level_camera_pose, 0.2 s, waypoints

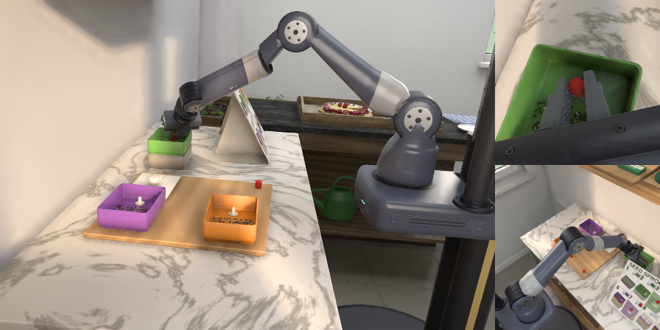R -211 391 1382, -33 70 64, 89 0 46, 17. Base. Camera 466, 2 33 95, 100 -7 0
R447598596467570564589500546017 B500500500

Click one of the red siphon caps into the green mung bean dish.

R447598596467570564588500547000
